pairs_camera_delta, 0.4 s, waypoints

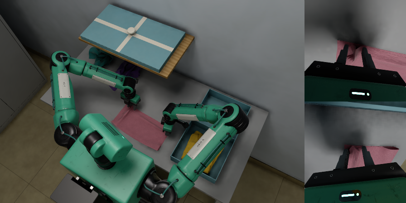R 91 166 1548, -4 55 83, -29 79 -54, 36. L -125 31 1651, 2 58 82, 85 42 -31, 36. Base. Camera 1452, -8 -50 -86

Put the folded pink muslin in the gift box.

R: position x=+5 y=-17 z=-1 rotation rx=+0.3 ry=+0.2 rz=-0.1 grip=+28 | L: position x=-14 y=-9 z=+4 rotation rx=+0.3 ry=+0.0 rz=-0.6 grip=+27 | base forward=+0 left=+0 turn_left=+0.0
